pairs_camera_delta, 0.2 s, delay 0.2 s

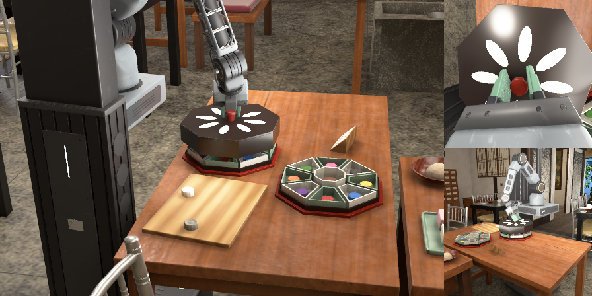R 24 -110 1882, 1 57 82, 100 -3 1, 31. Base. Camera 834, -2 -91 -42

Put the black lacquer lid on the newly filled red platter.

position x=+1 y=+10 z=+3 grip=-11 | base forward=+0 left=+0 turn_left=+0.0
